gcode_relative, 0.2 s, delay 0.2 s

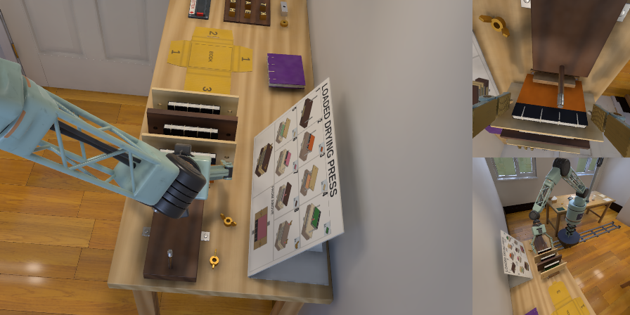R 567 -840 97, 67 -1 -74, 1 100 0, 160. Base. Camera -70 -893 995, 60 -6 -80, 3 -100 10

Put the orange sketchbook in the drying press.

G91 G1 X0.0 Y0.0 Z0.0 A0.0 B0.0 C0.0 S128.0
